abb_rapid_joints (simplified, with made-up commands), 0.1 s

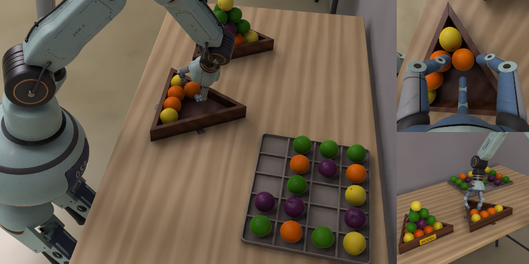R joints -31 34 106 35 46 3, 306 337 72, -36 35 -87, 93 6 -36, 56, tips 0 -35 146, 31 19 146, -31 18 147. Torso joints 263. Base. Camera 614 -895 1113, -17 69 -70, 97 24 0
MoveAbsJ [-30.6,34.1,106.4,35.0,46.2,3.3], v10, fine, tool0;
g_MoveTo 55.8;
Set_thumb [0.0,-35.3,146.3];
Set_index [31.4,19.3,146.4];
Set_middle [-30.9,17.8,146.7];
Set_torso [263.1];
Set_base [0.0,0.0,0.0];

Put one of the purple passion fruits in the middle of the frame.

MoveAbsJ [-26.9,31.7,105.3,30.5,49.3,4.5], v300, fine, tool0;
g_MoveTo 57.2;
Set_thumb [0.0,-36.2,146.3];
Set_index [31.9,18.7,146.4];
Set_middle [-31.4,17.9,146.7];
Set_base [-0.2,0.0,0.0];
